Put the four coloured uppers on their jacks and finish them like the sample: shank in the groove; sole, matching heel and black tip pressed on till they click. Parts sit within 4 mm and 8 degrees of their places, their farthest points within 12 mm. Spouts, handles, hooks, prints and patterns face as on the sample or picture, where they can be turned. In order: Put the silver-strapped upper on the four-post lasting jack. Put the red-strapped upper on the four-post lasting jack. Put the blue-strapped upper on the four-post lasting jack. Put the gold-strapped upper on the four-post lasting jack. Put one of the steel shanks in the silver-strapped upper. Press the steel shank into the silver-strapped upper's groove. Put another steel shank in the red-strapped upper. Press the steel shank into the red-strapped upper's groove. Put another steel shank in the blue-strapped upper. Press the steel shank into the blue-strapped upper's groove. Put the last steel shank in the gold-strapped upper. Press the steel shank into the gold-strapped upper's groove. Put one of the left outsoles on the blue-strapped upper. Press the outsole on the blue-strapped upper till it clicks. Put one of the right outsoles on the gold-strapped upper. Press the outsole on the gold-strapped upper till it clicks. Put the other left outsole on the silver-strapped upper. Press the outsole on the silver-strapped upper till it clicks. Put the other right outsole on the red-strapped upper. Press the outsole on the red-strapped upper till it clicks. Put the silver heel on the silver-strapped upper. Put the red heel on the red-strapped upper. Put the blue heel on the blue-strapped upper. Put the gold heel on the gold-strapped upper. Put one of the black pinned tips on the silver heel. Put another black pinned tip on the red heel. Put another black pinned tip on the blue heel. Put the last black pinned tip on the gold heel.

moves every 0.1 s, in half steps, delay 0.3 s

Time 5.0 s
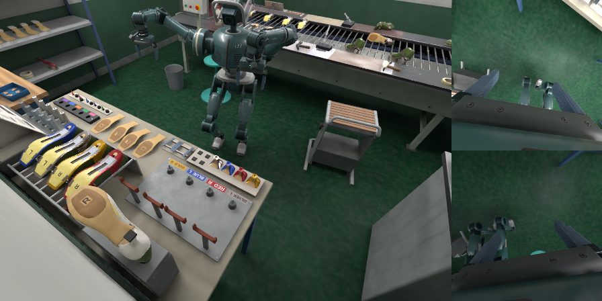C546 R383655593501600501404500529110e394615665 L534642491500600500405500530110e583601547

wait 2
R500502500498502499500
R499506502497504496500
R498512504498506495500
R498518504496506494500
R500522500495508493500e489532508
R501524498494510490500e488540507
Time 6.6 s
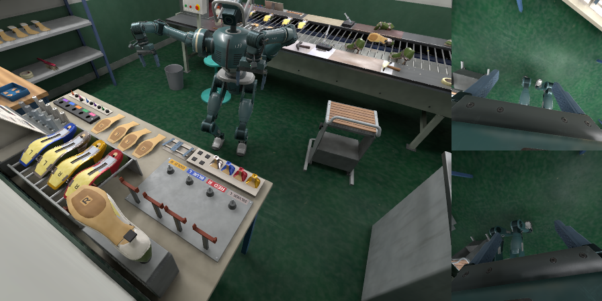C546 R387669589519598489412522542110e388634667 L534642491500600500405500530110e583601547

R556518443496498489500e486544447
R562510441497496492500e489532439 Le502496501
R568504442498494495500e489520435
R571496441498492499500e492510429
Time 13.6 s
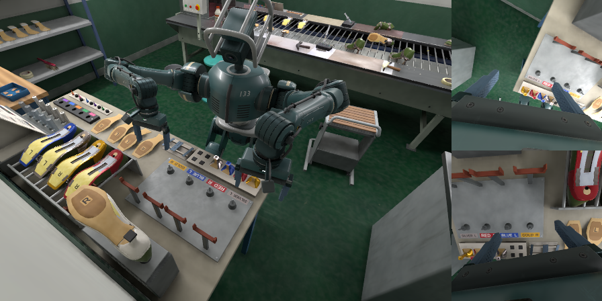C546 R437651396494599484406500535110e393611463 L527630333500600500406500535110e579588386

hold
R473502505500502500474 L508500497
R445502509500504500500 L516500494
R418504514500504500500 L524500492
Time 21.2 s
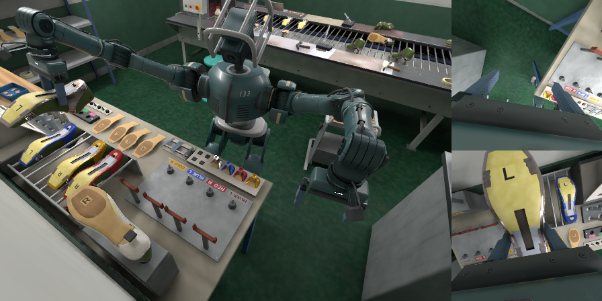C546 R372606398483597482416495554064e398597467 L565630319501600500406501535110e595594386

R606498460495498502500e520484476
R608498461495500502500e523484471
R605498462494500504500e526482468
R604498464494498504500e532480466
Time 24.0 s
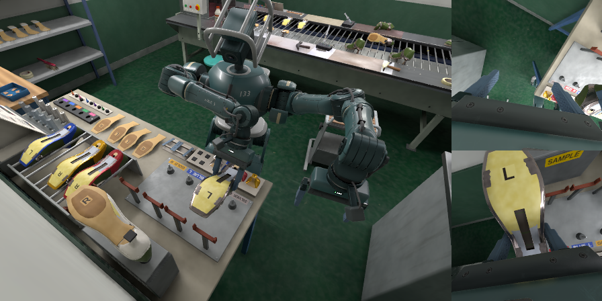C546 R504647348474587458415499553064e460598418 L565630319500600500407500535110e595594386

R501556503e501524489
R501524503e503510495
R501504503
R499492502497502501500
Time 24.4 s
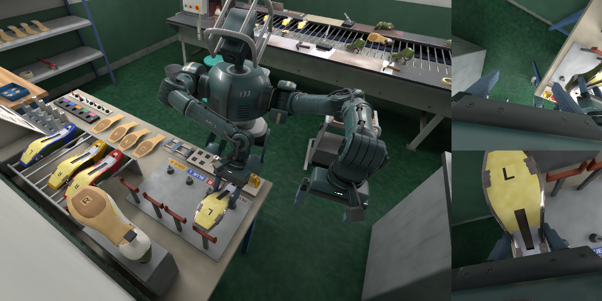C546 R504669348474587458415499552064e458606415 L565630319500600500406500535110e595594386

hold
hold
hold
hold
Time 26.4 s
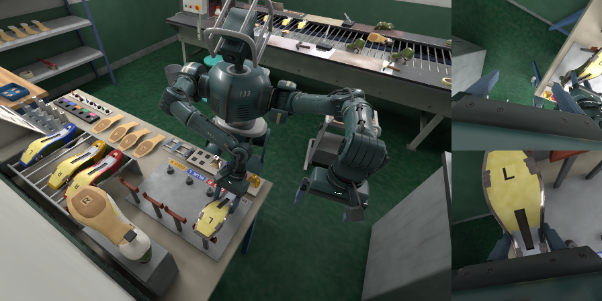C546 R504682348474588460415499553064e459613412 L565630319500600500407500535110e595594386

R500496500
hold
hold
hold
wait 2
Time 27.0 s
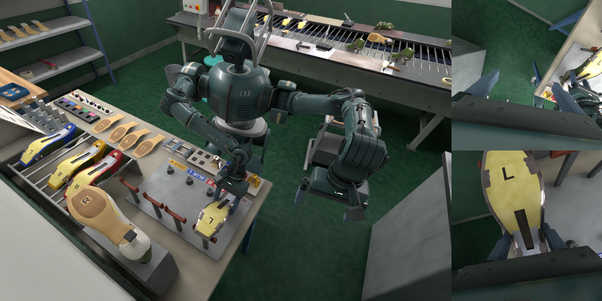C546 R504683348473588460416499554064e459614412 L565630319500600500407500535110e595594386

hold
hold
R501494503500500500521
R500500500
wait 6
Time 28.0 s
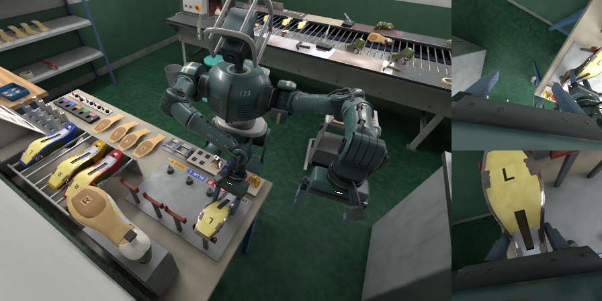C546 R504683348473588460416499554074e459614412 L565629319500600500407501536110e595594386

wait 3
R500502500
hold
hold
R501496503
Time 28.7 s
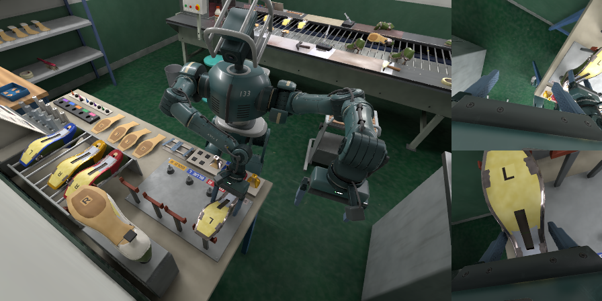C546 R504683348473588460416499554085e459614412 L565630319500600500407500535110e595594386

R507476512
R509452522
R491438533503500499500
R463436540504500497500
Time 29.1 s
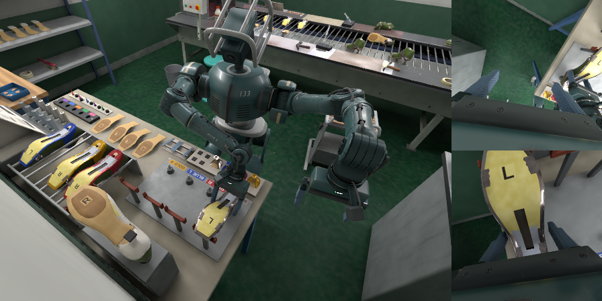C546 R504682349473588460416499553085e459614412 L565630319500600500407500535110e595594386

R432452536504500495500e422458529
R408476529507500495500e409472532
R397486526509500495500e403486535
R394488526509498495500e403494540
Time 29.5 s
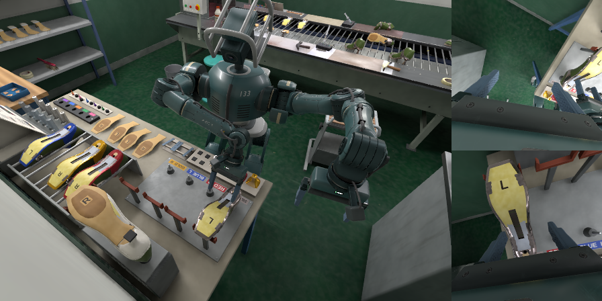C546 R500670356475589461415499553085e453606415 L565630319500600500407500535110e595594386

R394488526508498497500e407498546
R395488525508500497500e413500551
R397488526509500495500e420504555
R395488525509500495500e425506559
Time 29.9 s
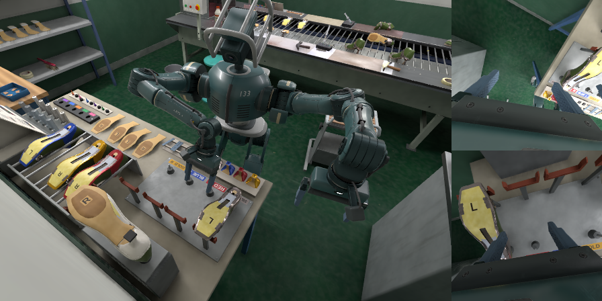C546 R477666362479592466415500553085e432602424 L565629319500600500407500535110e595594386

R394488526508500497500e431510560
R396486527508500497500e437512561
R397486526509500495500e444512562
R397488526509498495500e451512561
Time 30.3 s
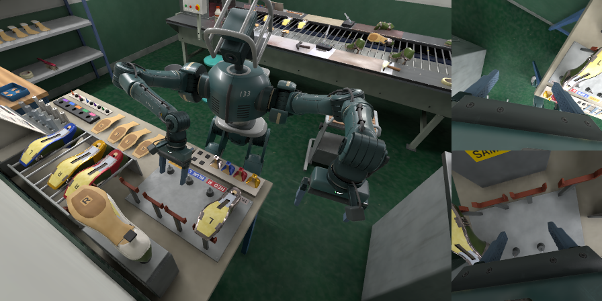C546 R454664368482594472415499552085e414603436 L565630319500600500406500535110e595594386

R395488525506498496500
R395488525506500496500
R397488526509500495500
R397488526509500495500
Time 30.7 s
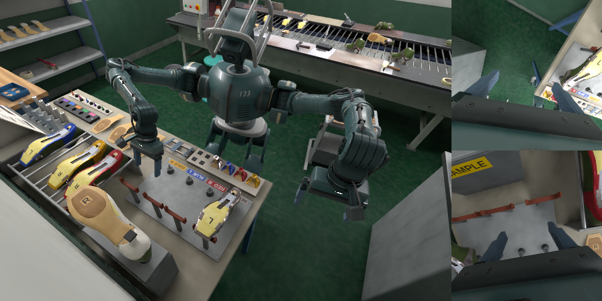C546 R432661374486596478414499551085e401605449 L565629319500600500407500536110e595594386

R397488526508500497500e481510540
R397488526508500497500e486506533
R395490525508500497500e489508528
R400500523506500496500
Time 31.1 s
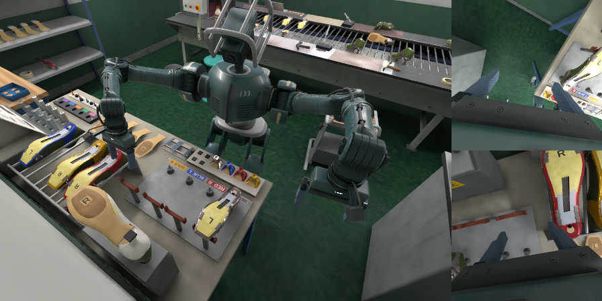C546 R409658380490598483414500551085e394610461 L565630319500600500407500535110e595594386

R432522512505500498500
R468540502
R490530497
R498512499
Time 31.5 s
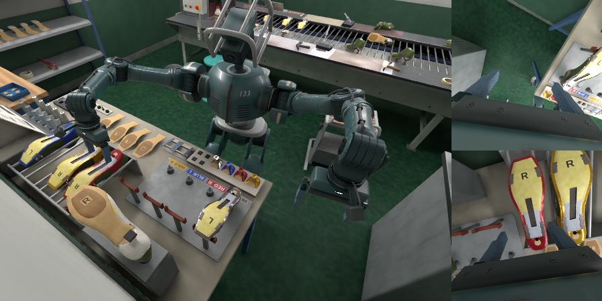C546 R387658386493599488414500551085e391612467 L565629319500600500407500535110e595594386

hold
hold
R499520497
R497540496
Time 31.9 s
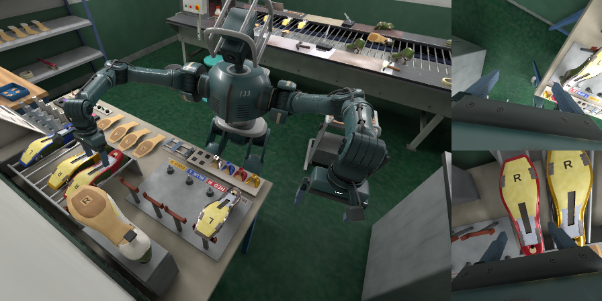C546 R385663385493599489414499551085e390615466 L565629319500600500407500535110e595594386

R495548496
R496546494
R498544495e499510497
R498538495e500506500
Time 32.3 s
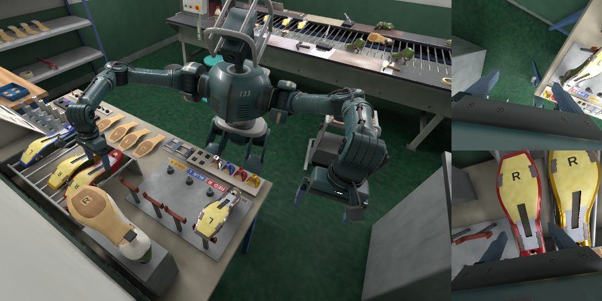C546 R385668385493599489414499551085e390616466 L565629319500600500407500535110e595594386

R499522497
hold
R500500500
hold
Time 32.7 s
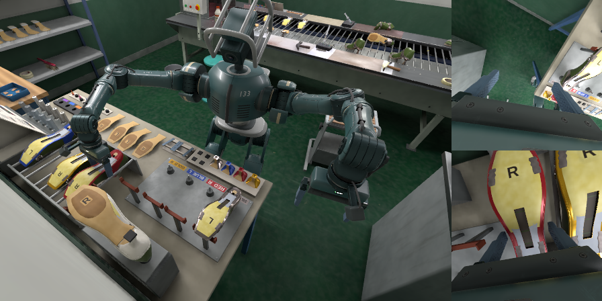C546 R384677384493599489414499551085e390619465 L565629319500600500407500535110e595594386

R500500500498500499468
hold
hold
hold
hold
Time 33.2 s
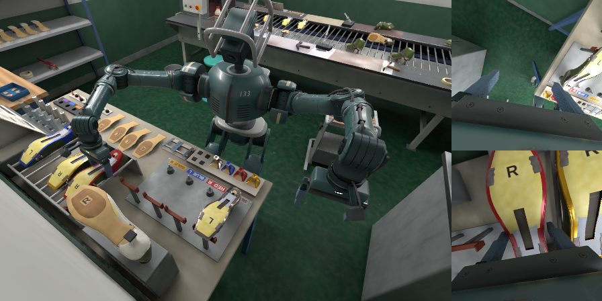C546 R384678384493599489414500551076e390619465 L565629319500600500407500535110e595594386

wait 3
R500494500498498499500
R500488500496498498500
R500482500495498497500
R500478500494498499500
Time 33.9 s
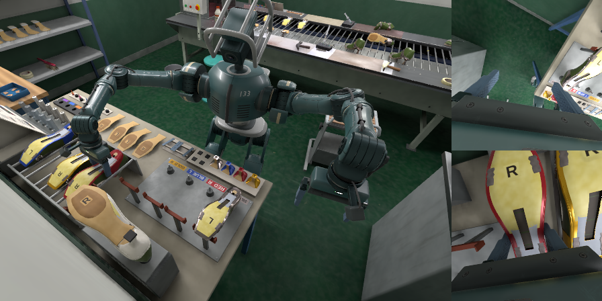C546 R384678384493599488414500551063e389620466 L565629319500600500407500535110e595594386

R503476499494498499500
R503480499494498499500
R500480500
hold
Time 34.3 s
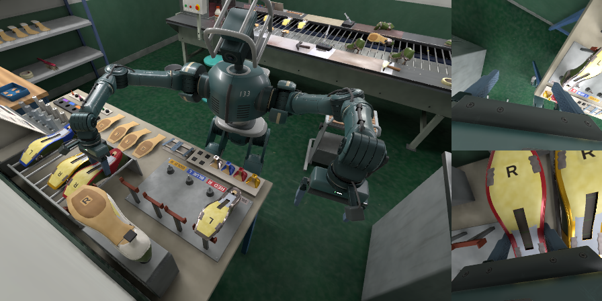C546 R384676384495599485413503549063e389620467 L565629319501600500407501535110e595594386

hold
R502494501
hold
hold
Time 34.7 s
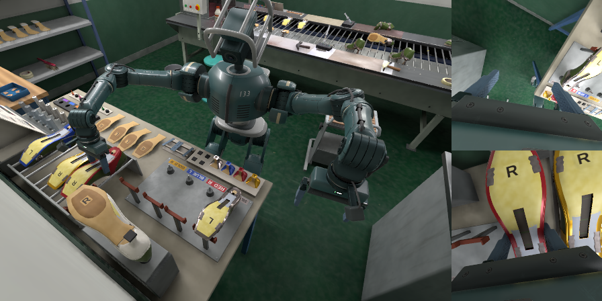C546 R384673384496599483413504549063e389619469 L565629319501600500407501535110e595594386

R502492501
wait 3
R502472501
R501446503
R502418501497500501500
R502404501e510466498
R500392500e514458489
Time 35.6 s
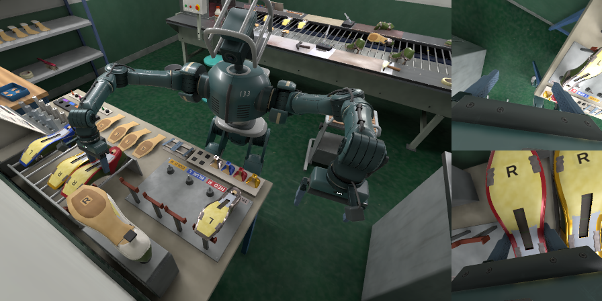C546 R384672384496599484413504549063e389619469 L565630319501600500407501535110e595594386

R500390500e518458486
R502390501e519458483
R502390501e523458480
R502390501e529454476
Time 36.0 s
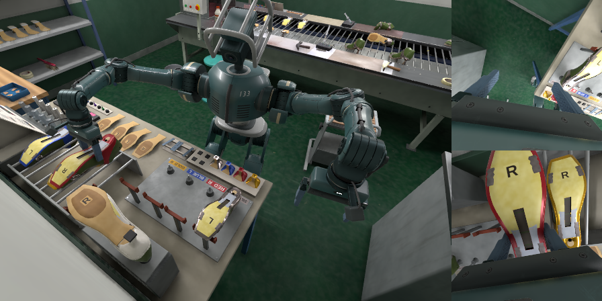C546 R384653384495598483413504549063e391612467 L565629319501600500407501535110e595594386

R503390499e534454472
R510390498e541452471
R520396496e546450469
R542408491496502505500e543456476
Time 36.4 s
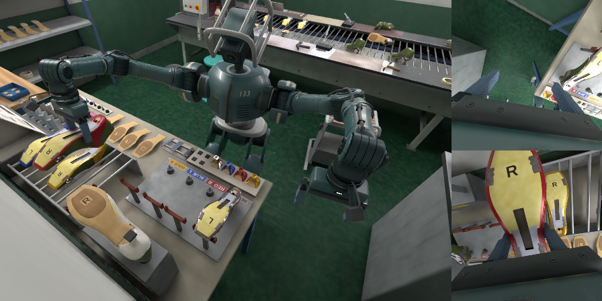C546 R384630384496598483413505549063e396603463 L565630319501600500406501535110e595594386

R566424487493502505500e535464488
R587450485492500507500e523474498
R597476483492500507500e514482502
R601494480492502507500e512488503
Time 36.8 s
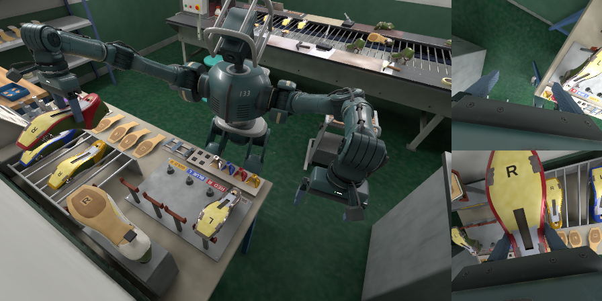C546 R389608383494598482413504550063e405593456 L565629319501600500407501535110e595594386

R601502480491502505500e512488499
R604506482491500505500e517488493
R604508482492500507500e522486486
R603506481492502507500e528484483
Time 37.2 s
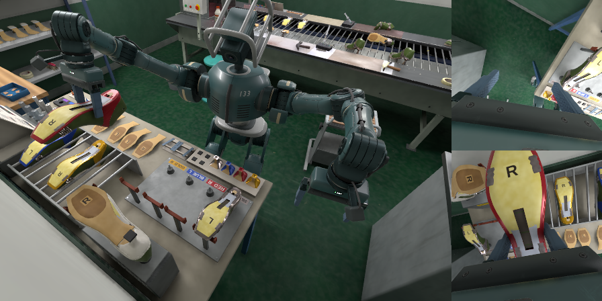C546 R409602378489596476414502551063e409588456 L565630319501600500406501535110e595594386

R601504480490500506500e535482479
R600506482490500506500e540482477
R602506483492502507500e546480473
R603506481492502507500e552480470
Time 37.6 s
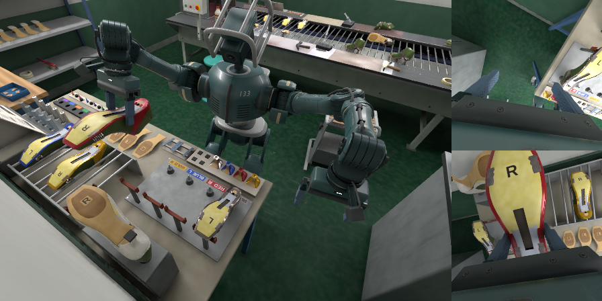C546 R431605374484594471414501551063e413585453 L565630319501600500407501536110e595594386

R603508481490500506500e557482470
R598516481490500506500e557486470
R595528484493500505500e557492470
R582548486493500505500e546500469
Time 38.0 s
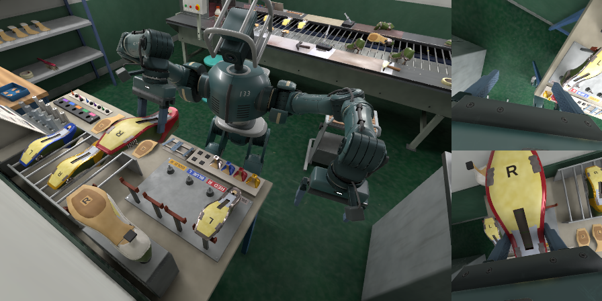C546 R453608369479591465415500552063e423581446 L565629319501600500407501536110e595594386

R566566487494500504500e534508472
R544582492496500503500e517514475
R526594497e503522475
R509598500497500501500e493526479
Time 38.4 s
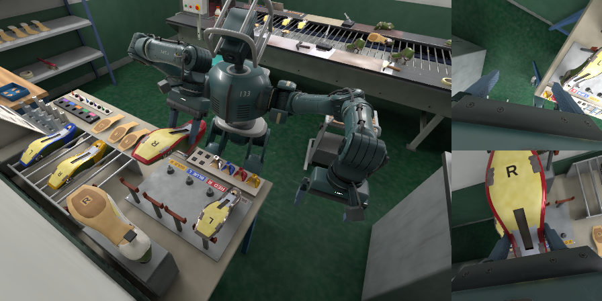C546 R474615365474588460415499553063e435580439 L565630319500600500407500535110e595594386

R502598501e490528480
R499598502e493528477
R501598503e497530474
R501598503e500534473
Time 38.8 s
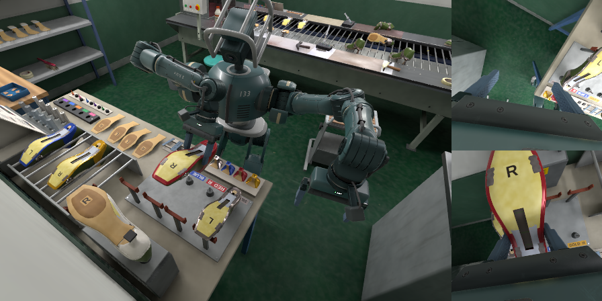C546 R480636363473587458415499552063e436585434 L565630319500600500406500535110e595594386

R501596503e503534475
R501580503e506530478
R501556503e506522483
R501524503e504510491
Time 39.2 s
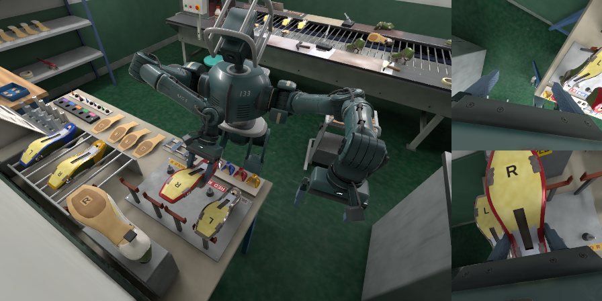C546 R480659363473587458415499552063e435592428 L565630319500600500407501536110e595594386

Re501502498
R499494502
hold
hold
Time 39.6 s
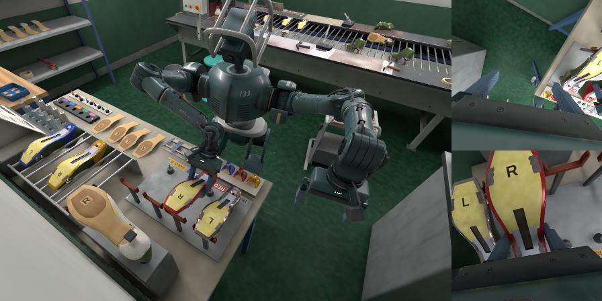C546 R480673363473587458415499552063e436597424 L565630319501600500407500536110e595594386

hold
hold
R500492500
hold
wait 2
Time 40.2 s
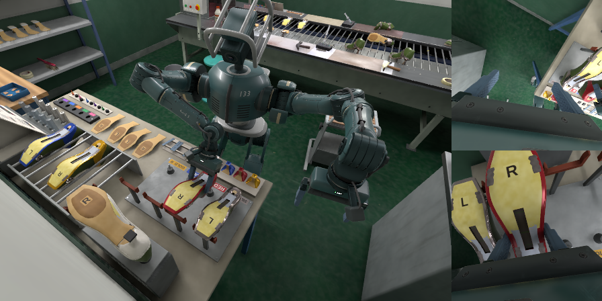C546 R480673363474587458415499552063e435598424 L565630319500600500407500535110e595594386

R502508501
R502518501
R501520503502500501500
R501516503
R501516503
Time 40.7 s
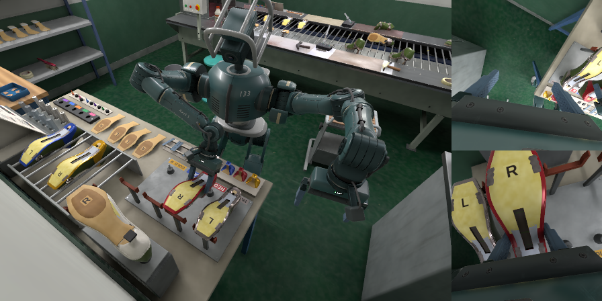C546 R480674363474587458415499552063e435598424 L565630319500600500407500535110e595594386

R500518500e507506495
R500520500e507506495
R501520503e505508494
R501510503e502504496
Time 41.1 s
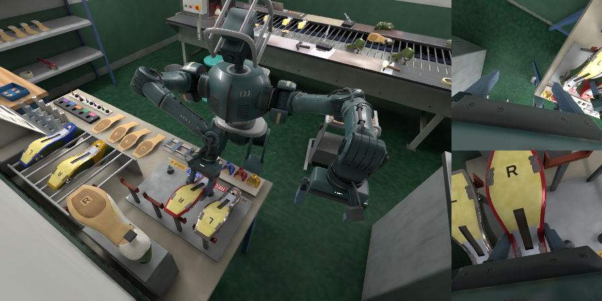C546 R480679363473587459415499552063e436601423 L565630319501600500407501535110e595594386

Re503500499
hold
hold
R502496501
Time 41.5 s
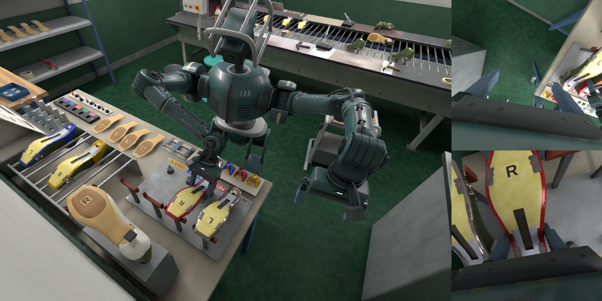C546 R480683363473587458415499552063e437602421 L565629319500600500407501536110e595594386

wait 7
R502494501500500500521
R500500500
hold
hold
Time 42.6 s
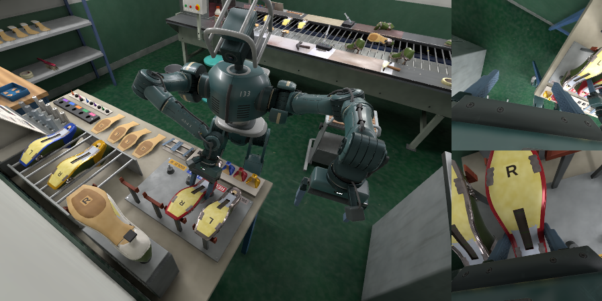C546 R480683363473587459415499552063e437602421 L565630319501600500407501535110e595594386

hold
hold
hold
hold
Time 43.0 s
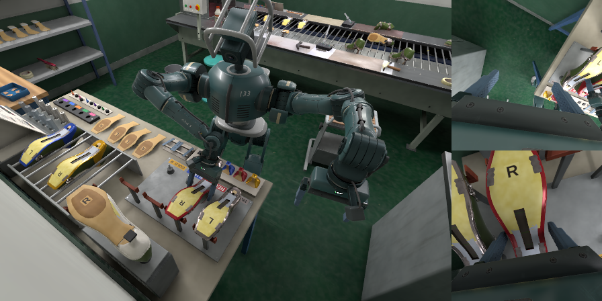C546 R480683363473587459415499552084e437602421 L565630319500600500407500535110e595594386

hold
R500502500
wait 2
R501496503
R507476512
R508452524
R489440532501500498500
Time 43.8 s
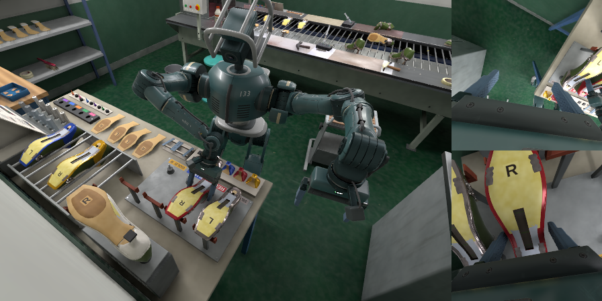C546 R480684363473587459415499552084e437603421 L565630319500600500407500535110e595594386

R461440535504500497500
R429460528506500496500e433478552
R404482520508500497500e422492556
R395492516509502495500e418506558
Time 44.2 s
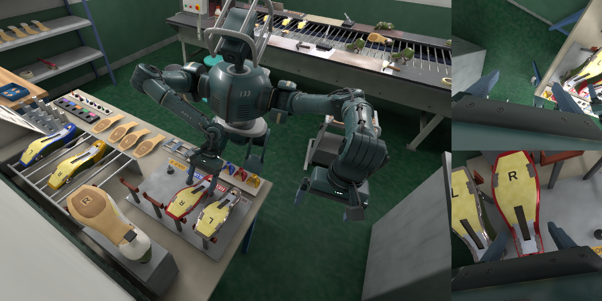C546 R480675368474587459415499552084e434598425 L565630319500600500407500535110e595594386

R393494515507502495500e422514560
R393494515506500496500e427516563
R395494516508500497500e436518563
R395494516508500497500e443522563
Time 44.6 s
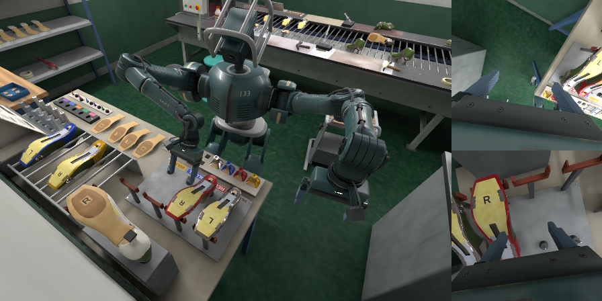C546 R461669373476590463415499553084e418596437 L565630319500600500407500535110e595594386

R393494515506500496500e450524562
R393494515507502495500e456524559
R395492516509502495500e463524553
R395492516508500497500e470524548
